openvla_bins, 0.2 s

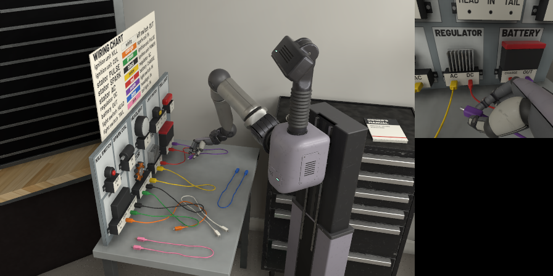R -67 79 1942, -49 86 -13, -74 -33 59, 3, tips 13 28 104, 13 49 105, 6 38 53, -8 36 47. Base. Camera 1122, -1 -87 -49

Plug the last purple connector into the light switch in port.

111 103 125 126 167 155 0 128 128 128 128 128 128 128 128 128 128 128 128 128 128 128
